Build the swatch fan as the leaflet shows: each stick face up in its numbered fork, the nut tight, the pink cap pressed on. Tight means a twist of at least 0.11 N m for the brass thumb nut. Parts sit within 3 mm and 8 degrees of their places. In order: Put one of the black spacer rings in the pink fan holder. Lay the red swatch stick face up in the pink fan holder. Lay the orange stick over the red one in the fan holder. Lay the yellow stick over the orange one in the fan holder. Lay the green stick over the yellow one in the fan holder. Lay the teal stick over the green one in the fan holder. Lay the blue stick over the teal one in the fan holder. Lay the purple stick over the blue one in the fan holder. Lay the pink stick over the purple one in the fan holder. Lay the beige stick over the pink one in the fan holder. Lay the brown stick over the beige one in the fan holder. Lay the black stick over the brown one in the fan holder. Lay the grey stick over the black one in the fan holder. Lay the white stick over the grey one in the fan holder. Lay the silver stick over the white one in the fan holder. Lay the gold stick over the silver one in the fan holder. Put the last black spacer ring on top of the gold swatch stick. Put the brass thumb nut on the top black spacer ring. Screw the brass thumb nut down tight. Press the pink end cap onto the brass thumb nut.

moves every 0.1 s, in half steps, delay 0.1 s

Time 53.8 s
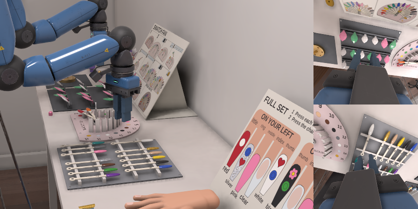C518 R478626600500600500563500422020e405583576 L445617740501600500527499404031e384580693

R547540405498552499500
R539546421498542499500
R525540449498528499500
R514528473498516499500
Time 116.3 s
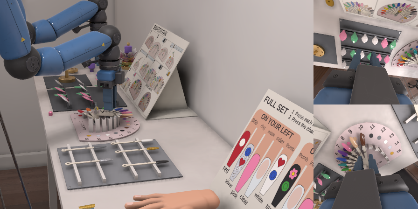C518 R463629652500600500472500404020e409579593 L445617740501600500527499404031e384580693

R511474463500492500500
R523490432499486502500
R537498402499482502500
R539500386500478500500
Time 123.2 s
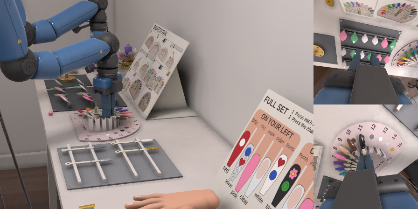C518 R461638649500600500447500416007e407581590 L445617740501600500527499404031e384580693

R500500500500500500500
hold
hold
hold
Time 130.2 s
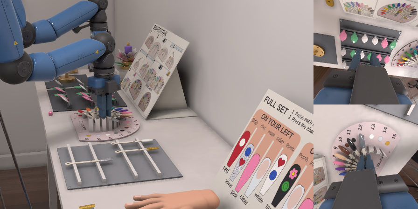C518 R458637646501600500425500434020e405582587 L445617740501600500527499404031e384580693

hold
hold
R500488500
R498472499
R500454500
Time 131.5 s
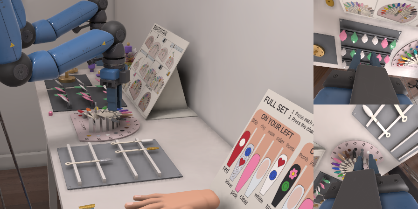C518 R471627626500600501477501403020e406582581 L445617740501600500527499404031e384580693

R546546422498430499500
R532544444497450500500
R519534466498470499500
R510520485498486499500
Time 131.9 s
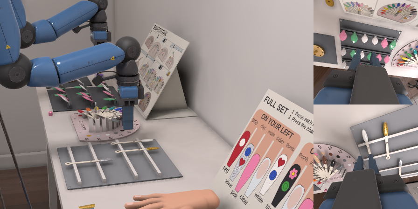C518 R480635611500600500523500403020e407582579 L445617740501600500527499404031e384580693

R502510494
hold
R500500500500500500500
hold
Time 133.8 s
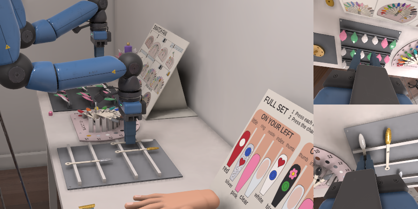C518 R480644610500600500527500404007e407582579 L445617740501600500527499404031e384580693

R500468500
R499444502500502500500
R495424506500506500500
R484426520500524500500
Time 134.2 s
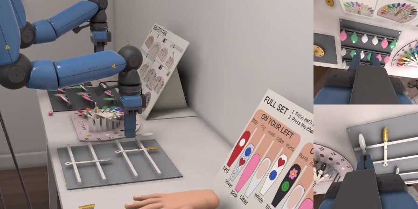C518 R480635610501600500526500403007e407582579 L445617740501600500527499404031e384580693

R472440539499546502500
R459466559499568502500
R450486573502582501500
R444496578502590501500
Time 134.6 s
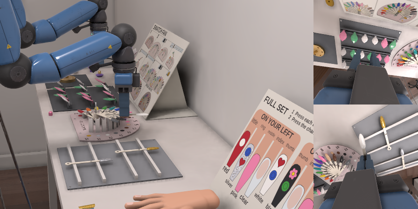C518 R473625620501600499486499401007e405582581 L445617740501600500527499404031e384580693

R444500578502590501500
R446504575500588500500
R450506570500582500500
R460508557503566500500
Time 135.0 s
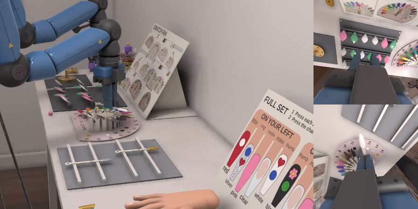C518 R461625637500600499428499431007e403582585 L445617740501600500527499404031e384580693

R472510542503548500500
R484508523502528501500
R494504508500512500500
R499500502
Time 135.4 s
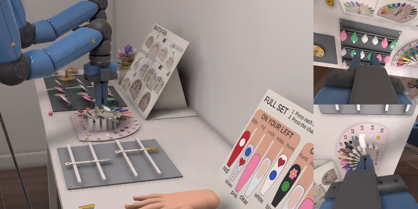C518 R456627644500600500410500457007e403582586 L445617740501600500527499404031e384580693

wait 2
R500500500
hold
R500504500
R500508500
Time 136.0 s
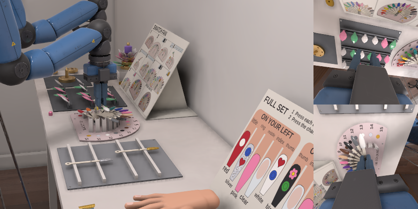C518 R456627644500600499410500457007e403582586 L445617740501600500527499404031e384580693

R500518500
R500528500
R498532499
R498530499
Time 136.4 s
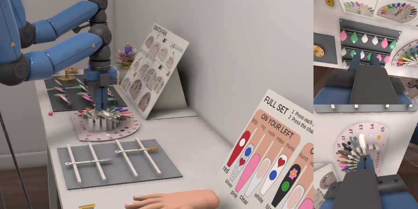C518 R456633644500600499410500457007e403582585 L445617740501600500527499404031e384580693

R500524500
R500518500502500501513
hold
R500502500500500500500
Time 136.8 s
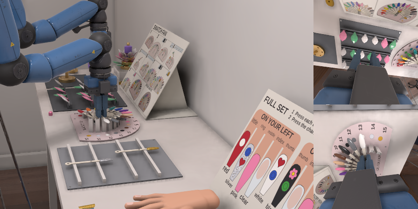C518 R456637644500600500410500457007e402582585 L445617740501600500527499404031e384580693

R500500500
hold
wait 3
R500488500
R500472500
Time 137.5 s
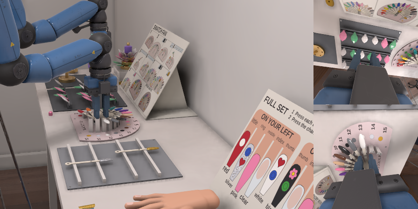C518 R456636644500600500410500457020e402582585 L445617740501600500527499404031e384580693

R500456500
R498446496500498500500
R499458482500490500500
R498480460500478500500
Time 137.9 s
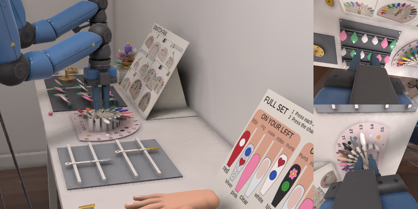C518 R456627644500600500410500456020e402582585 L445617740501600500527499404031e384580693

R497494426500458500500
R495500397500442500500
R494500378499434502500
R493500373497430500500
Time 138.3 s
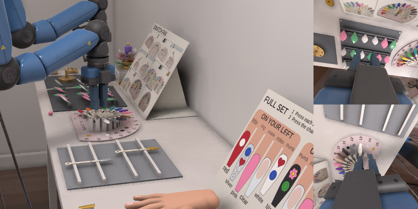C518 R455625626500600501431500428020e394584574 L445617740501600499527499404031e384580693

R493502373498428499500
R495504374498428499500
R495512377498430499500
R496524379498432499500
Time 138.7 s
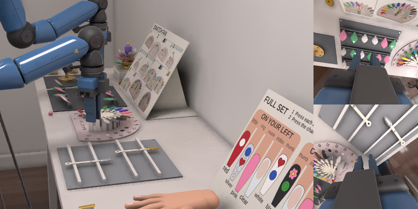C518 R454626598500600501478501402020e380584568 L445617740501600499527499404031e384580693

R496538392497438500500
R496546408497448500500
R497542436498464499500
R498532463498480499500
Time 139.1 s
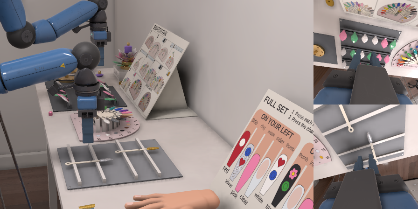C518 R453634576500600501521501402020e374583571 L445617740501600500527499404031e384580693

R501520483
R499508494497498500500
hold
R500500500
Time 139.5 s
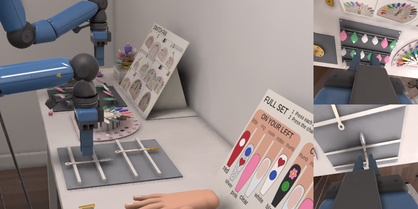C518 R453637573500600500527500404020e373583571 L445617740501600500527499404031e384580693

hold
hold
R500514500
R500528500
R500530500
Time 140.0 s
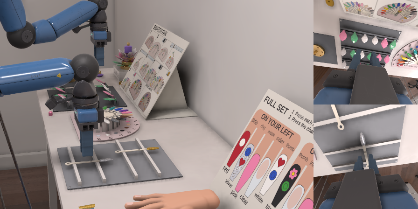C518 R453640573500600500527500404020e373583571 L445617740501600500527499404031e384580693

R500526500501500498480
R498516499
R498506499
R500502500
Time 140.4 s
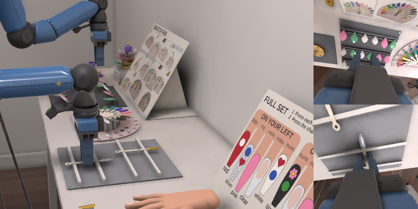C518 R453644573500600501527500404020e373583571 L445617740501600500527499404031e384580693

hold
hold
hold
hold
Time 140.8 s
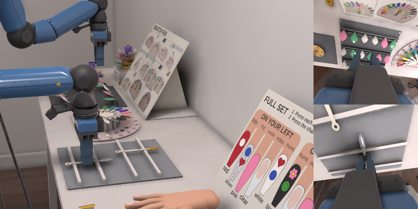C518 R453645573500600501527500404007e373583571 L445617740501600500527499404031e384580693

hold
R500484500
R500466500
R499444502499502502500
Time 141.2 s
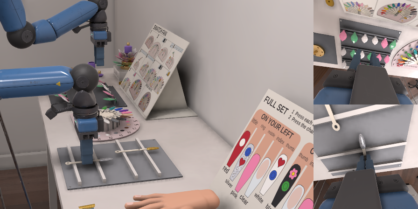C518 R453642573501600501527500404007e373583571 L445617740501600500527499404031e384580693

R498426509499506502500
R498426534500524500500
R499442563500542500500
R502466585500558500500
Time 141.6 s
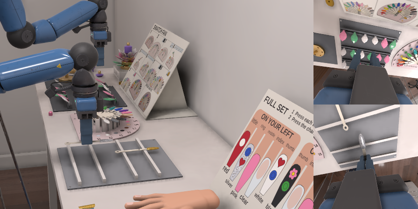C518 R453628578501600500514500401007e375583569 L445617740501600500527499404031e384580693

R500486600502568501500
R500498607502572501500
R499500611502576501500
R499500614503578500500
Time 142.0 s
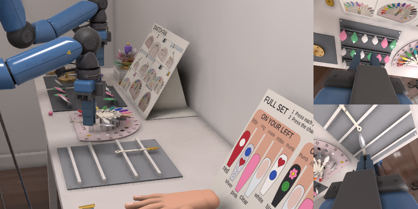C518 R453625600500600499464499407007e383584568 L445617740501600500527499404031e384580693

R501500615503580500500
R500500617503580500500
R498504618503580500500
R499506614502578501500
